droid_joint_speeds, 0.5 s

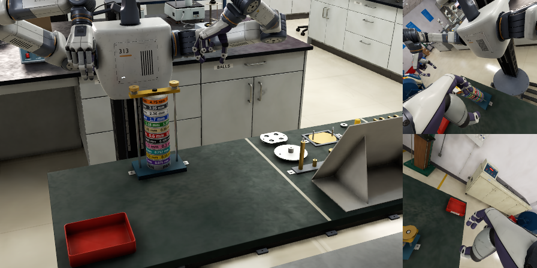R joints 145 52 -103 125 98 -93 84, 420 -198 377, 0 2 -100, 96 -27 -1, 48, tips 15 15 124, 24 78 125, 7 78 125, -10 40 66, -21 39 60. L joints 110 51 -78 94 143 -102 -62, 417 193 376, 0 0 -100, 55 84 0, 48, tips 15 -15 124, 24 -78 125, 6 -79 125, -10 -40 66, -22 -39 59. Torso joints 601. Base. Camera 1772 -300 800, -85 29 -43, 32 95 -1

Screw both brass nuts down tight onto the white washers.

done
